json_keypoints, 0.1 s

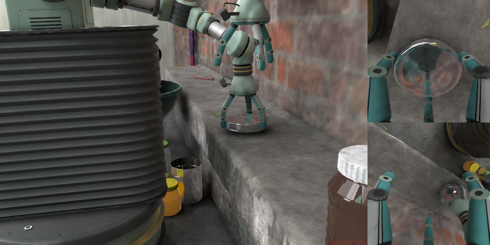R 499 -167 638, 0 0 -100, 0 100 0, 142, tips 0 -82 147, 71 41 147, -71 41 147. L 556 33 425, 5 0 -100, 50 87 3, 130, tips 0 73 148, 62 -37 147, -64 -37 147. Camera 204 -1018 742, 14 95 -28, 99 -15 -4
{"right": {"points": [499.4, -166.7, 758.4, 499.0, -247.7, 638.3, 499.1, -85.6, 638.5], "thumb": [0.0, -81.8, 146.7], "index": [70.7, 40.8, 146.7], "middle": [-70.7, 40.8, 146.7]}, "left": {"points": [549.6, 32.4, 544.5, 593.4, 97.4, 426.8, 518.6, -32.2, 422.6], "thumb": [0.0, 72.6, 147.5], "index": [62.1, -36.7, 147.5], "middle": [-63.7, -37.3, 147.0]}}

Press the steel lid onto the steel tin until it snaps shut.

{"right": {"points": [499.0, -166.4, 758.6, 498.8, -247.5, 638.6, 498.9, -85.4, 638.5]}, "left": {"points": [523.0, 64.7, 562.2, 563.0, 123.3, 444.2, 495.5, 6.3, 440.6], "thumb": [0.0, 37.1, 148.3], "index": [14.9, -9.0, 144.4], "middle": [-15.8, -9.1, 144.1]}}
